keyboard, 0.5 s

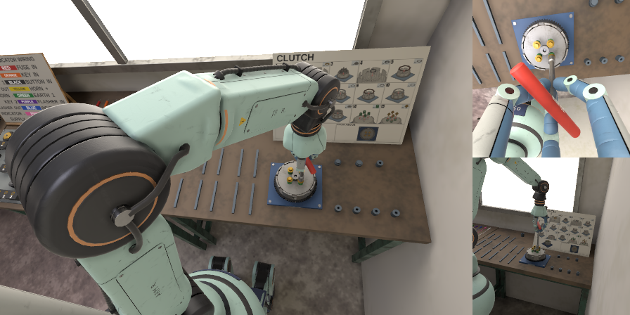R 63 593 302, 0 100 0, 71 0 -71, 5, tips 0 -9 146, 10 6 146, -9 5 146. Base. Camera 810, -16 87 47, 98 18 0

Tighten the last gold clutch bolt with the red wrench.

> a1 s1 q45 x5
